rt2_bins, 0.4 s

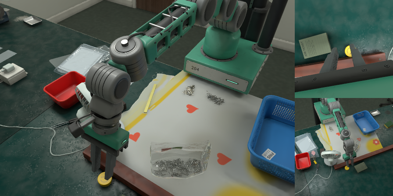R 785 -39 101, 28 1 -96, 4 -100 0, 33. Camera 995 249 681, -60 -41 -69, -56 83 -1

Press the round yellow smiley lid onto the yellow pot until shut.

0 130 135 144 129 127 128 93
